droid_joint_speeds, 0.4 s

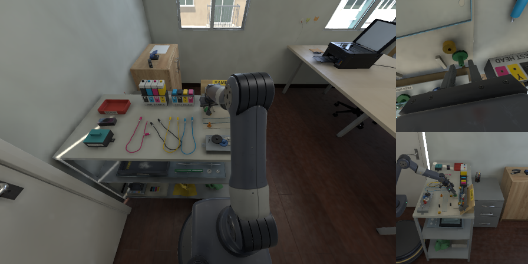R joints -8 45 71 0 31 0, 699 94 43, 54 8 -84, -15 99 0, 31. Torso joints 422. Base. Head 0 50. Camera 19 154 594, 64 0 -77, 0 -100 0

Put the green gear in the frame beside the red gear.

[0.00, 0.02, 0.01, 0.00, -0.03, 0.00, 0.72, 0.000, 0.000, 0.000, 0.000, 0.00, 0.00]
